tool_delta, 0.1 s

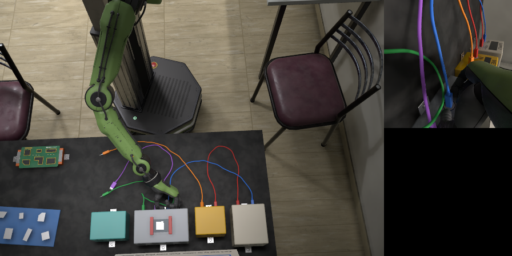R -121 1437 234, -6 58 -82, 98 19 6, 12, tips 17 28 108, 18 67 108, 6 44 74, -10 40 66. Base. Camera 1471, -2 93 37, 100 2 0

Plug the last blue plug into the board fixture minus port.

R498498496500501500500t500500499i500499500m500500500r500500501 B500500500
